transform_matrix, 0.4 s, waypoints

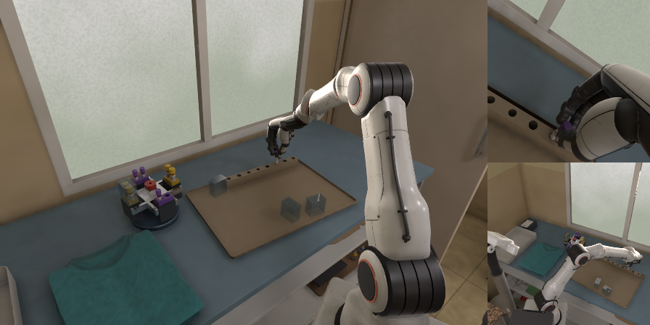R 542 -550 93, 6 -3 -100, 87 -49 7, 6, tips 22 54 176, 34 82 178, 9 80 178, -14 58 82, -30 58 74. Base. Camera 121 467 709, 42 -74 -52, -87 -50 1
matrix: 0.496 0.867 0.058 0.542 0.868 -0.495 -0.033 -0.550 0.001 0.067 -0.998 0.093; gripper: 0.006; thumb: 0.022 0.054 0.176; index: 0.034 0.082 0.178; middle: 0.009 0.080 0.178; ring: -0.014 0.058 0.082; little: -0.030 0.058 0.074
base: 0.000 0.000 0.000

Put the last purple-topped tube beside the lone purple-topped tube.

matrix: 0.496 0.866 0.058 0.550 0.868 -0.495 -0.033 -0.528 0.000 0.066 -0.998 0.161; gripper: 0.000; thumb: 0.023 0.063 0.173; index: 0.033 0.077 0.176; middle: 0.009 0.076 0.176; ring: -0.015 0.060 0.080; little: -0.030 0.059 0.073
